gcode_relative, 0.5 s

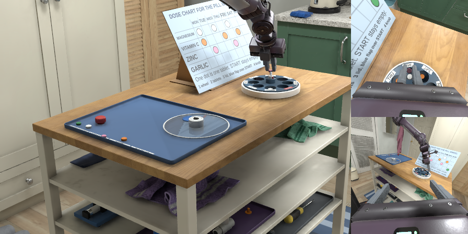R 357 -198 183, 9 97 -23, 96 -2 28, 110. L 599 204 65, 51 -18 -84, -33 -94 0, 13. Base. Camera -1182 374 564, 93 9 -36, 8 -100 -4

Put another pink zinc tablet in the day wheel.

T1 G91 G1 X-0.4 Y0.2 Z0.1
T2 G91 G1 X1.0 Y-0.1 Z-10.7 A-0.2 B-0.5 C-0.9 S8.9
